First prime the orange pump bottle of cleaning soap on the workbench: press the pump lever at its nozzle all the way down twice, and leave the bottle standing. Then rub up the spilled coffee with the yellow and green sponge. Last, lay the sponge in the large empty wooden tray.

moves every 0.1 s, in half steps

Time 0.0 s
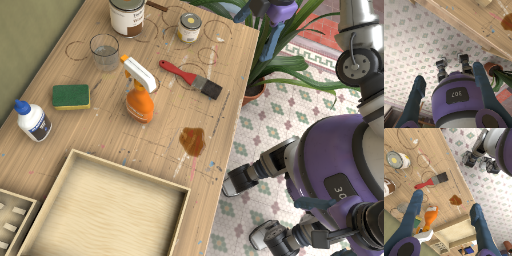C565 R556617357500600500549500413100e603580419 L587630255500600500451500587100e628593188

hold
R494504500499508502500
R482512503494518508500
R470520504489530513500
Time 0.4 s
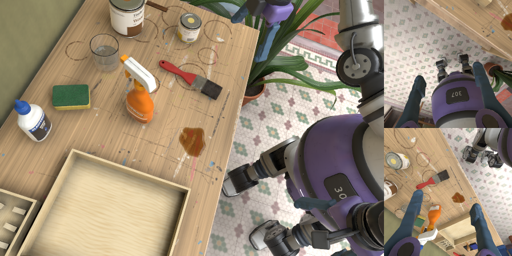C565 R553619357496600497540499408100e604581420 L587630255500600500451500587100e628593188

R460526504486540516500
R453530504484546519500e518514512
R453530504480548518500e524512512
R456528505477548516500e524512512
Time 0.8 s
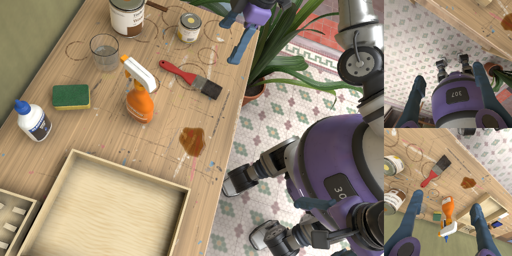C565 R543625358480597487506488401100e607585422 L587630255500600500451500587100e628593188

R456528505475546515500e523510511
R455528503472546511500
R455528503469544510500
R457526503467542508500
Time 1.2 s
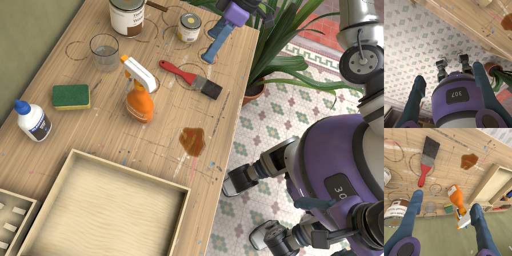C565 R533632359466591475475466409100e611587425 L587630255500600500451500587100e628593188

R459526500465542507500
R459524500464542503500
R461524500463540501500
R461524500461536500500
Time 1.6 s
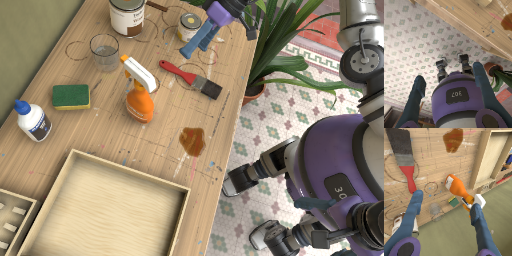C565 R524637359455581463450443435100e614589426 L587630255500600500451500587100e628593188

R463522501458534498500
R465520499458534496500
R466520496457532492500
R466518496454530491500
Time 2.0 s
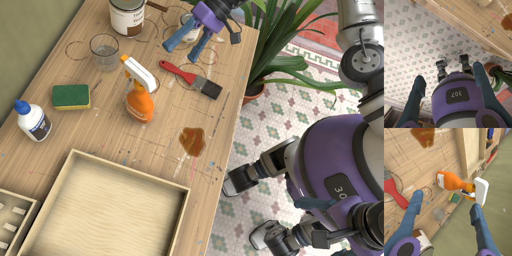C565 R516642358448569450435430471100e613593427 L587630255500600500451500587100e628593188

R468516498454528491500
R470516495454526489500
R471516493453524485500
R474514494454520483500
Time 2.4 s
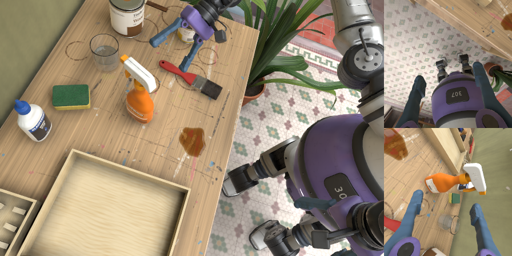C565 R509646357443554438426434510100e611599428 L587630255500600500451500587100e628593188

R476512494454518483500
R477510491452518481500
R479510489451516479500
R481508488453512477500
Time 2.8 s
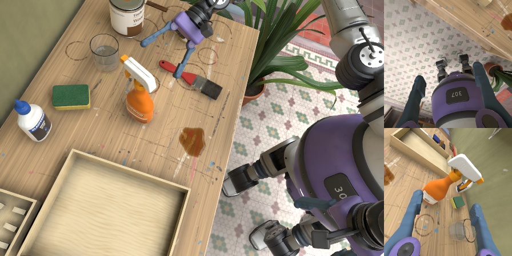C565 R504648355442539428420456541100e607609429 L587630255500600500451500587100e628593188

R482506488453510477500
R484504487453508477500
R486504485452506475500
R489502488461504477500
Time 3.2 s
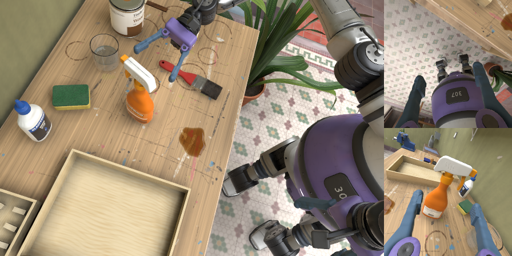C565 R501649353443524421418485555100e603616428 L587630255500600500451500587100e628593188

R492502492473502484500
R495500497483502492500
hold
hold
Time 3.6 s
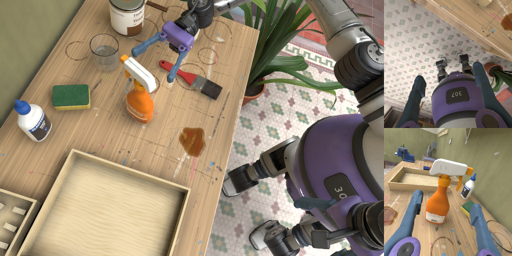C565 R500649352444517419418500557100e602618428 L587630255500600500451500587100e628593188

R499500496
R486498479
R473494457
R462492441
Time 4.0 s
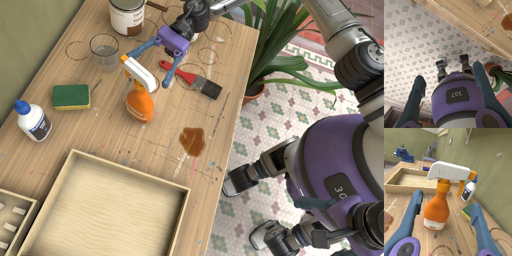C565 R496648345444517419418500557100e597618426 L587630255500600500451500587100e628593188

R459492436500502500500
R463492443
R472492456
R486496477
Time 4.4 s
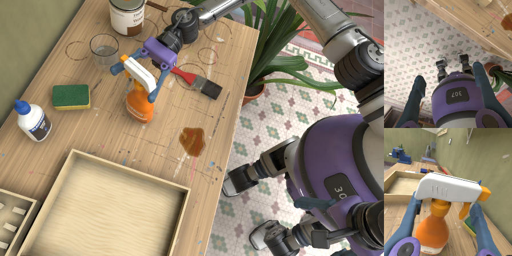C565 R489646334444517419418500557100e586618421 L587630255500600500451500587100e628593188

R496498493
R500500500
R500500500500500500460
R500500500500500500460
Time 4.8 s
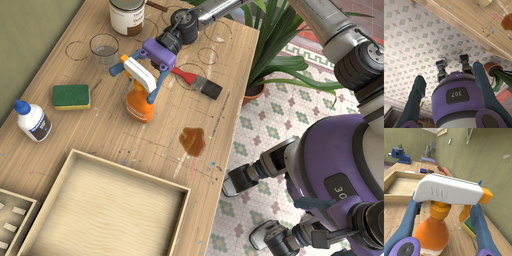C565 R488647333443517419418500558099e585618420 L587630255500600500451500587100e628593188

R500500500500500500460
R500500500500500500460
R500500500500500500464
hold
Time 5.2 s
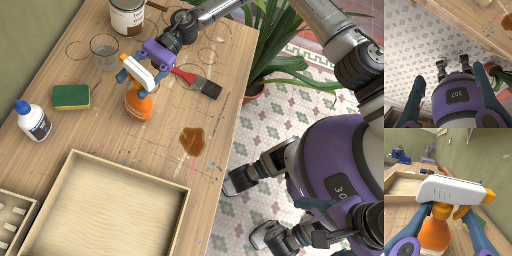C565 R488647333443517419418500558050e585618420 L587630255500600500451500587100e628593188

hold
hold
hold
hold
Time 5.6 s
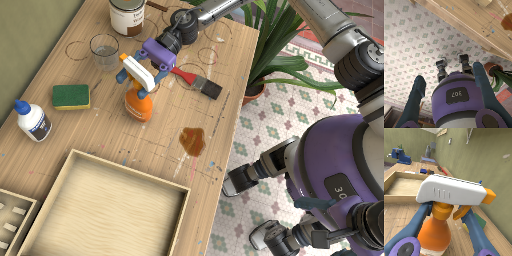C565 R488647333443517419418500558049e585618420 L587630255500600500451500587100e628593188

R500500500500500500520
hold
hold
hold
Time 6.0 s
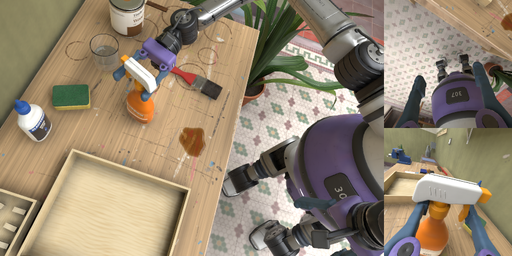C565 R488646333443517419418500558069e585618420 L587630255500600500451500587100e628593188

R500500500500500500465
hold
hold
hold
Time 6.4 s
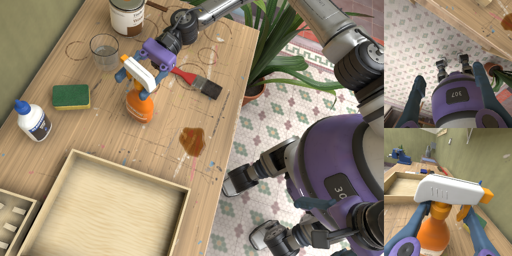C565 R488646333443517419418501557051e585618420 L587630255500600500451500587100e628593188

hold
hold
hold
hold
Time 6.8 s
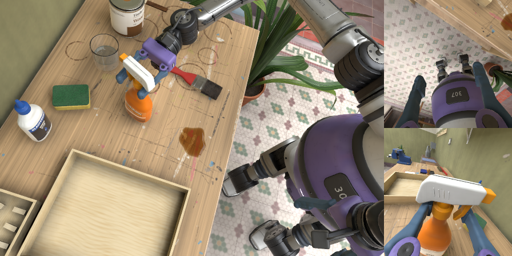C565 R488646333443517419418501558049e585618420 L587630255500600500451500587100e628593188

R500500500502500501540
R500500500502500501540
R502500500500500500540
R502500500500500500527
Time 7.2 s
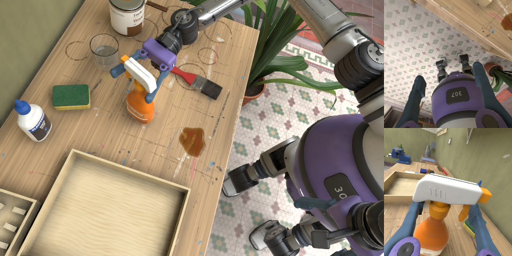C565 R488646333443517419418500558091e585618420 L587630255500600500451500587100e628593188

hold
hold
R507504511
R520510528
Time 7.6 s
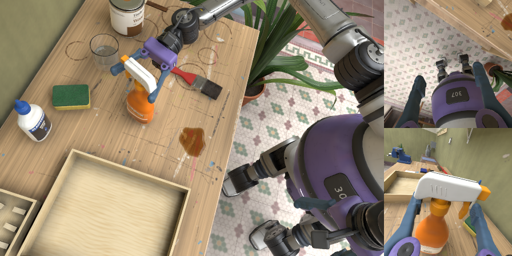C565 R489647334443518420418500558100e586618421 L587630255500600500451500587100e628593188

R534510551
R545506573
R525500582504504493500
R478494582512512482500
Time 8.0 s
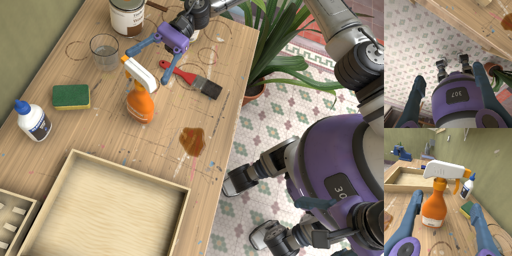C565 R495648351442522422420502560100e598617426 L587629255500600500451500587100e628593188

R435494578517516477496
R415494571518516473500
R405494565521518470494
R402498562523520469500
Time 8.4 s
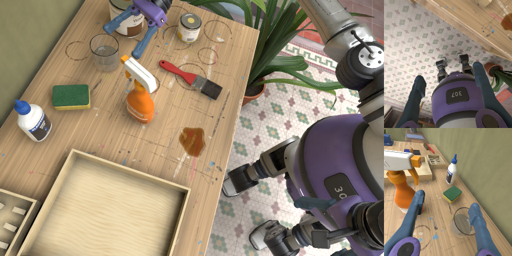C565 R476646367440545434429508570094e589615423 L587630255500600500451500587100e628593188

R401508542523524469500
R401524509523524469500e399532427
R412536469522522472500e400520414
R435544432517518479500
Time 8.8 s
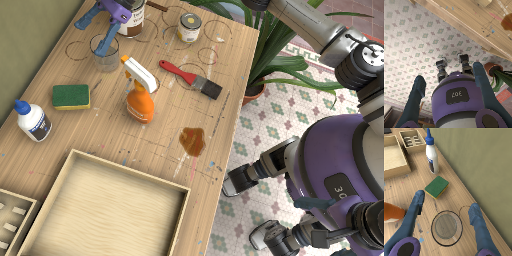C565 R457653366444568452443511582094e569621407 L587630255500600500451500587100e628593188

R454546410514512484500
R464548406511510487500
R471542419510508491500
R480530439507506494500
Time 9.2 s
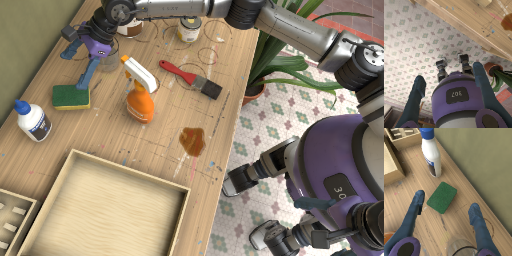C565 R449663348448577462450509586094e556623391 L587630255500600500451500587100e628593189

R489516464503504497500
hold
R499500496
hold
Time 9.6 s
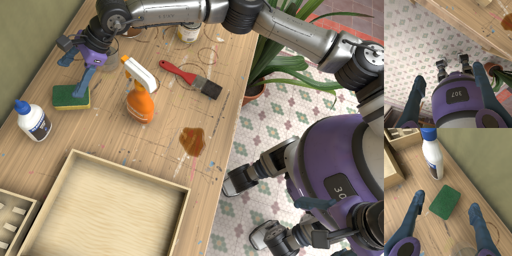C565 R448664345448577463451509587094e554624387 L587630255500600500451500587100e628593188

hold
R495522495500498500500
R489546490
R486560485500496500500
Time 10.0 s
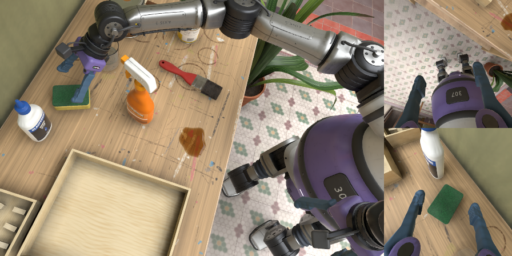C565 R447671343449577463450509586094e553626384 L587630255500600500451500587100e628593188

R486564485500496500500
R488558486500498500500
R491544490500498500500
R495524495
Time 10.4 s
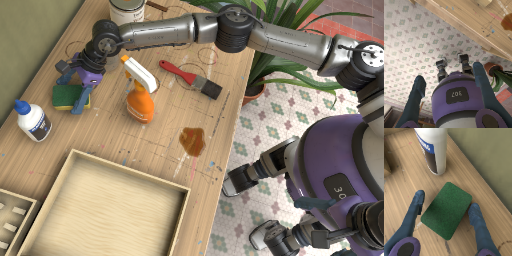C565 R445682341450577461448509585094e551631377 L587630255500600500451500587100e628593189

R498508499
hold
R500500500500500500460
R500500500500500500460
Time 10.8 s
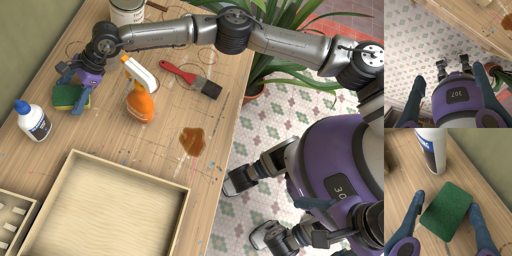C565 R444683341450577461448509585093e550632376 L587630255500600500451500587100e628593189

R500498498500500500460
R500500500500500500460
R500500500500500500490
R500502500500500500490
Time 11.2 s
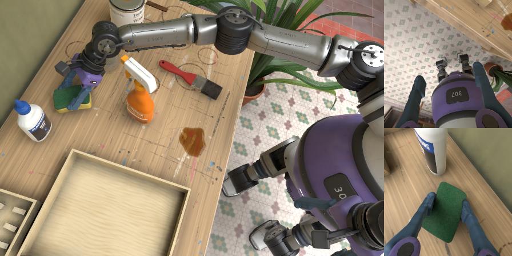C565 R444682340450577461448509585054e550631376 L587630255500600500451500587100e628593189

R500502500500500500490
R500500500500500500490
R500500500500500500490
R500502500500500500495
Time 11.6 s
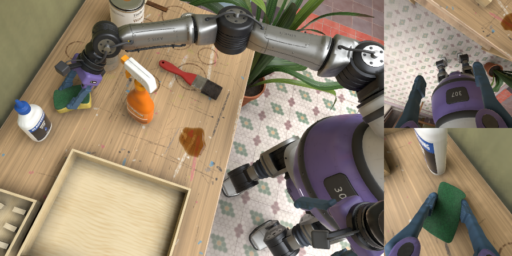C565 R444682340450577461448509585045e551631376 L587630255500600500451500587100e628593189

hold
hold
R500496502
R502474508
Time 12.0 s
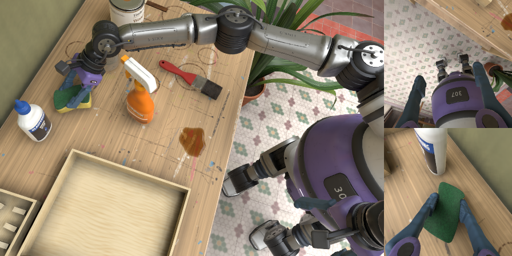C565 R444682341450577461448509585041e551631376 L587630255500600500451500587100e628593189

R504448516
R508422525
R514408530
R529408540
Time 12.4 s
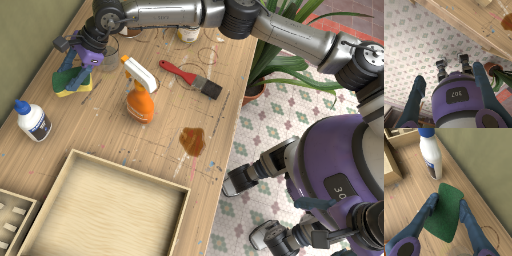C565 R446666346450577461448509585041e553625383 L587630255500600500451500587100e628593189

R547420546
R560430551500500500500
R571440550
R584464545502504500500
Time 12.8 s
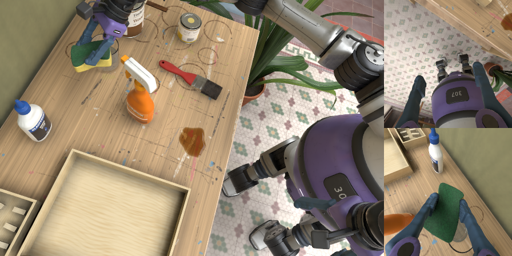C565 R459651356449577462448508585041e563620401 L587630255500600500451500587100e628593188

R594486536502508500500
R597514523504512501500
R596536513504514501500
R597546506504514501500
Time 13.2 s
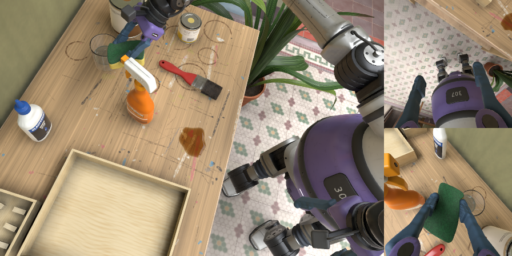C565 R483653362444577471458504591041e581618417 L587630255500600500451500587100e628593189

R598548504504516501500
R596548494504518499500
R594548482504520499500
R589544467502524500500e524498512
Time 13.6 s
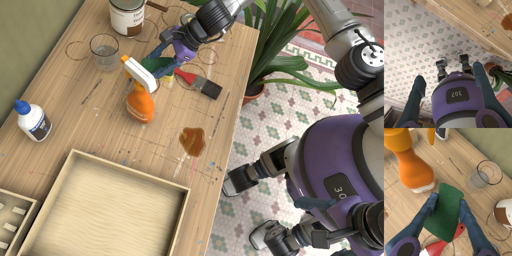C565 R501662361440578480470501595041e594614425 L587630255500600500451500587100e628593189

R585540452502528500500e498508500
R577532437502530500500
R570530428500532498500
R565528424500534498500
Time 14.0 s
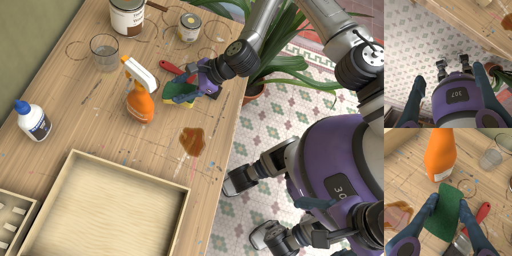C565 R521670346437578497495500600041e589617422 L587630255500600500451500587100e628593189

R563528424500534498500
R552534437500528500500
R540544453500520500500
R522550474500512498500
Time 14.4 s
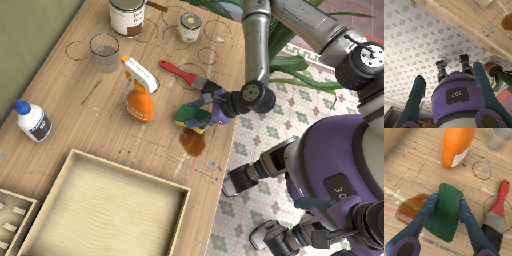C565 R531679333437578508514500599041e571624409 L587630255500600500451500587100e628593189

R506548492
R500528500
hold
R500508502
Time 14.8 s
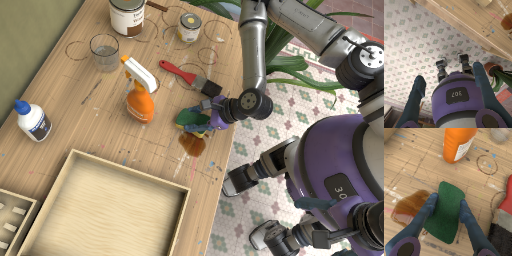C565 R531683333437577509515500599041e569626407 L587630255500600500451500587100e628593188

hold
hold
R497506480
R494506460
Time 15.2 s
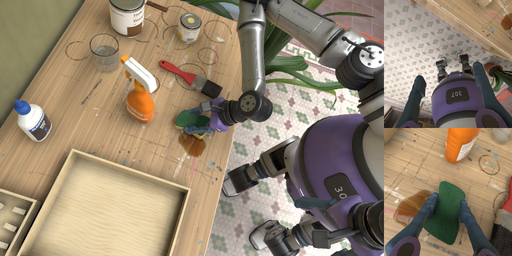C565 R531684330438578509515500599041e567627405 L587629255500600500451500587100e628593188

R491504447e460514448
R490502438e457510443
R489502435
R490504437
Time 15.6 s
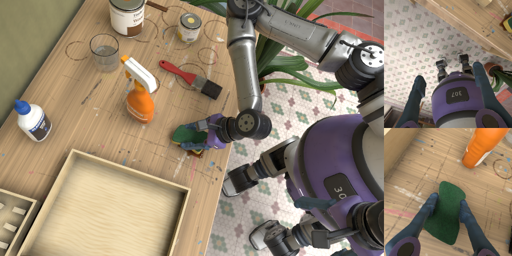C565 R529684317438578510515500599041e559630393 L587630255500600500451500587100e628593189

R490504437
R495502439
R512502460
R530502486
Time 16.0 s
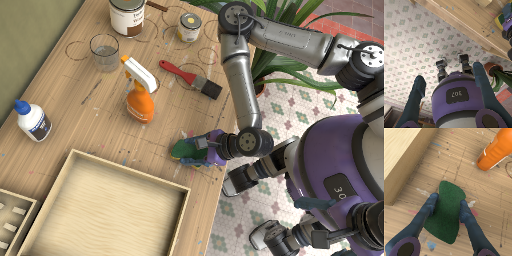C565 R529684308438578510515500599041e553633382 L587630255500600500451500587100e628593189

R530504519
R518504547
R512504563
R511504565
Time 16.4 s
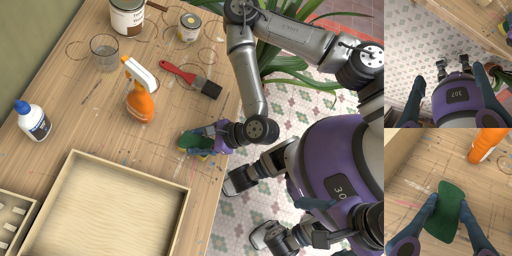C565 R534683315437577509515501599041e557632390 L587630255500600500451500587100e628593188

R509504566
R509506566
R509506566
R510504563
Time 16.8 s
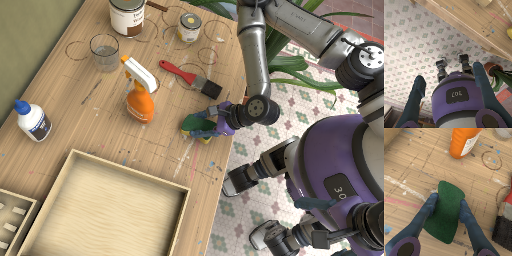C565 R536683331437578508515501599041e566628403 L587630255500600500451500587100e628593189

R509504558
R506504546
R503504526
hold
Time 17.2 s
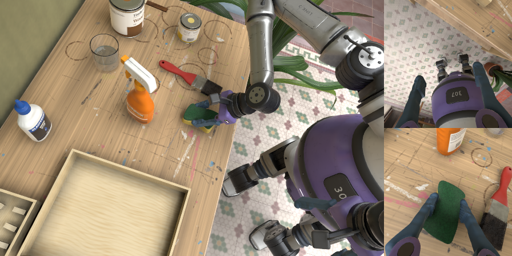C565 R537683338437578508515501599041e573625411 L587630255500600500451500587100e628593189

hold
hold
R496478499502500500500
R491450490
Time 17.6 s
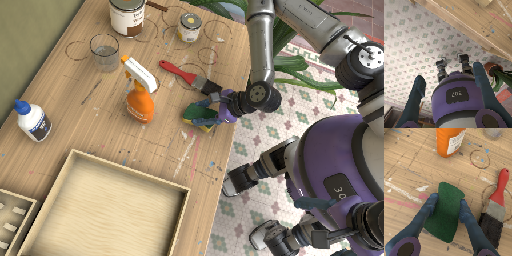C565 R536680337438578509515500599041e573624411 L587630255500600500451500587100e628593189

R483426473
R477416458e462486464
R464432439e444490442
R452460424e435500422
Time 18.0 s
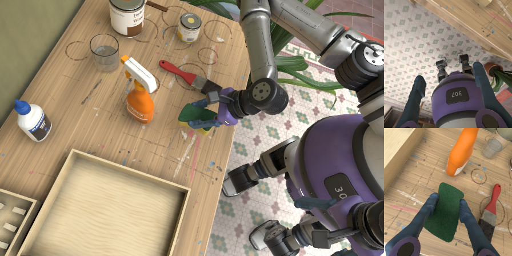C565 R531665328438578509515500599041e565622404 L587629255500600500451500587100e628593188

R447484412
R446494409
R445498407
R445500407
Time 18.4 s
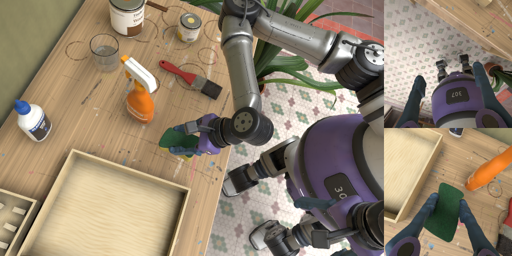C565 R518663306438578510515500599041e552624383 L587630255500600500451500587100e628593188

R446500409e467498411
R446500409
R443500407
R443502407
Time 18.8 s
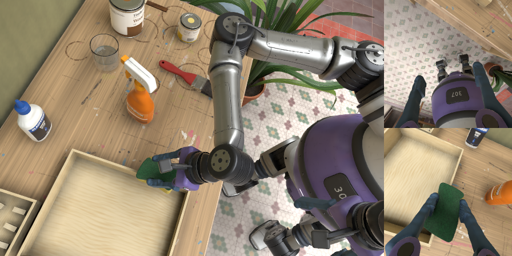C565 R506663285438578510515499599041e546624362 L587630255500600500451500587100e628593189

R444500409
R446502411
R451518420
R458536434
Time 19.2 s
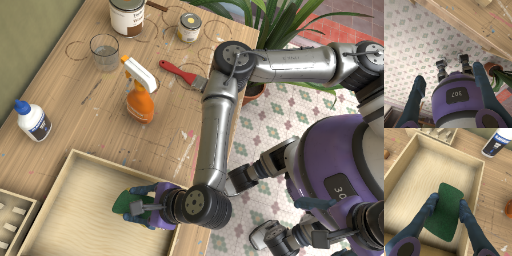C565 R495666266439578510515499599041e546625341 L587630255500600500451500587100e628593189

R474556461
R488568485
R495566497
R500554500499500502540
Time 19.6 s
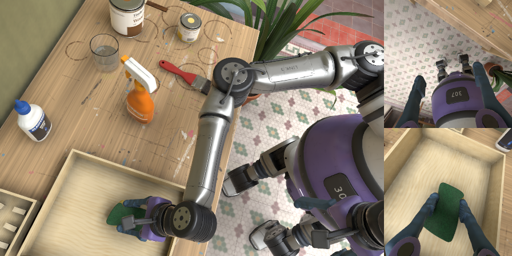C565 R492678263438578510515500599041e547631334 L587630255500600500451500587100e628593189

R500530502500500500540
R500510502500498500540
R500504500500498500540
R498502500500500500519
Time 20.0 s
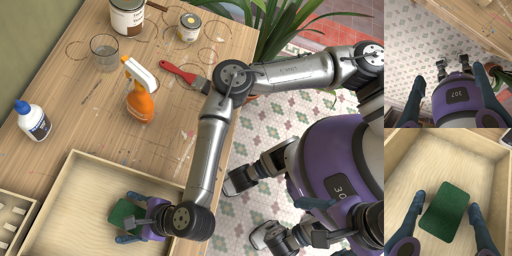C565 R492682263438578509514500599093e548633335 L587630255500600500451500587100e628593188

hold
R502494500
R508478498
R514456498500500500504
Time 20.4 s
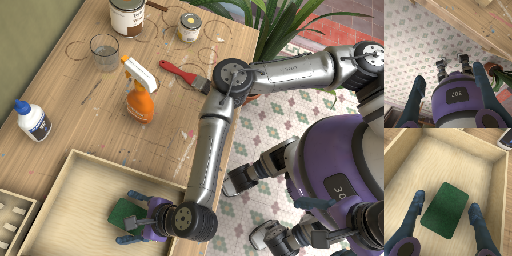C565 R493679262438578509515500599097e547632335 L587630255500600500451500587100e628593189

R522434498
R528418497
R530414495
R530418495
